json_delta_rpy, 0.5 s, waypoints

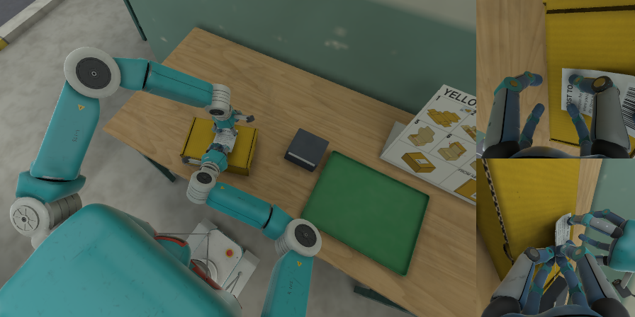R 455 134 911, 75 32 -57, 65 -49 58, 0, tips 0 -6 123, 7 0 122, 0 7 122, -6 0 123. L 549 176 903, 21 8 -97, -36 -92 -15, 54, tips 0 33 123, 33 0 123, 0 -34 123, -34 0 123. Base. Camera 232 -130 1632, 29 25 -92, 59 -81 -4

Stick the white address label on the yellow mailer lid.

{"right": {"position": {"x": 0.7, "y": 0.2, "z": 0.1}, "rotation": {"roll": -0.2, "pitch": 0.9, "yaw": 0.0}, "thumb": {"thumb_x": -1.0, "thumb_y": 12.7, "thumb_z": -7.9}, "index": {"index_x": -10.0, "index_y": -4.0, "index_z": -5.5}, "middle": {"middle_x": -2.0, "middle_y": -9.0, "middle_z": -5.0}, "ring": {"ring_x": 14.0, "ring_y": 0.0, "ring_z": -8.0}}, "left": {"position": {"x": -0.2, "y": 0.0, "z": -9.1}, "rotation": {"roll": -0.1, "pitch": 0.0, "yaw": -0.1}, "thumb": {"thumb_x": 0.0, "thumb_y": 0.1, "thumb_z": 0.0}, "index": {"index_x": 0.1, "index_y": 0.0, "index_z": -0.1}, "middle": {"middle_x": 0.0, "middle_y": -0.9, "middle_z": 0.0}, "ring": {"ring_x": -0.4, "ring_y": 0.0, "ring_z": -0.1}}}
